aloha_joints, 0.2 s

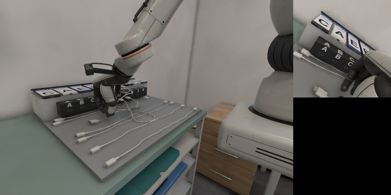R joints -39 24 124 -102 39 121, 570 259 44, 16 -4 -99, 97 -18 16, 2, tips 25 49 155, 25 85 157, 9 61 105, -14 57 94, -30 56 84. Torso joints 507. Base. Camera 123 546 254, 62 -74 -27, -76 -65 5
[-0.682, 0.415, 2.159, -1.782, 0.688, 2.111, 0.02, 0.025, 0.049, 0.155, 0.025, 0.085, 0.157, 0.009, 0.061, 0.105, -0.014, 0.057, 0.094, -0.030, 0.056, 0.084, 0.507, 0.000, 0.000, 0.000]

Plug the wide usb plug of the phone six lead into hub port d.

[-0.655, 0.401, 2.177, -1.827, 0.621, 2.129, 0.02, 0.025, 0.049, 0.155, 0.025, 0.085, 0.157, 0.009, 0.061, 0.105, -0.014, 0.057, 0.094, -0.030, 0.056, 0.084, 0.507, 0.000, 0.000, 0.000]
